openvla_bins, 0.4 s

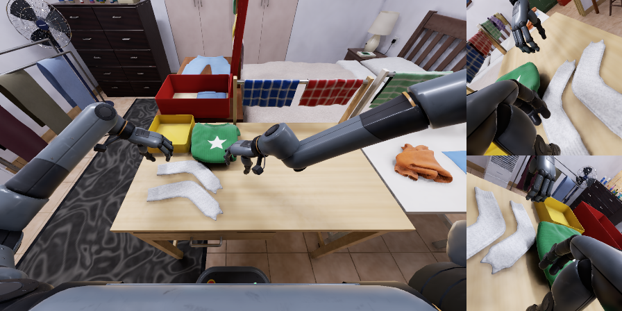R 17 38 588, -5 62 78, -79 -51 35, 57, tips 17 11 124, 27 84 125, 6 86 124, -16 86 121. L -286 9 624, 4 64 77, -99 13 -6, 39, tips 17 -19 124, 26 -75 125, 6 -75 125, -15 -75 121. Base. Head 0 50. Camera 1350, 0 -64 -77

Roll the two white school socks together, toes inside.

98 136 128 127 140 136 114 128 136 128 127 124 128 128 126 128 128 125 128 128 130 131 128 128 128 106 128 128 128 128 128 128 128 128 128 128 128 128 128 128 128 128 128
